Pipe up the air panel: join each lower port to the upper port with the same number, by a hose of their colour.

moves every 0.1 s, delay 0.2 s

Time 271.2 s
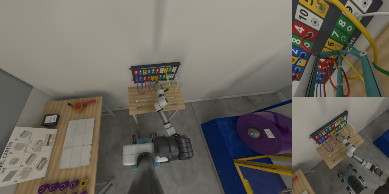C564 R533745415486520597504598480002t500491700i507501696m494501696e564751260

R498498514
R498498513
R498498512
hold
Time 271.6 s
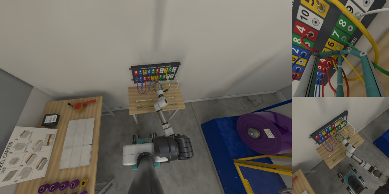C563 R533745417486516598503599485002t500492699i507502696m494501696e561751260

hold
hold
hold
R499498503
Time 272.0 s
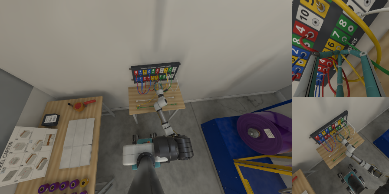C563 R533745418486515598503599485002t500492699i507502696m494501696e560751261

R500498497
R500499494
R500499494
hold
hold
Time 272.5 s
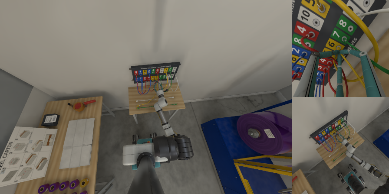C564 R533745416486515598503599485002t500491700i507501696m494500696e561751258

hold
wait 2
Rt500492499i506508502m493508503
Ri508508503m491509504
Rt500494500i507508503
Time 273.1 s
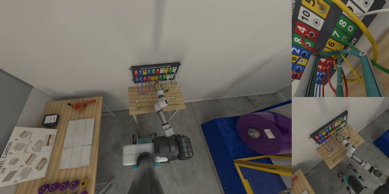C564 R534745415486515598503599485003t500490700i507500697m494499696e562751257

R499499498
Ri502502500
hold
hold
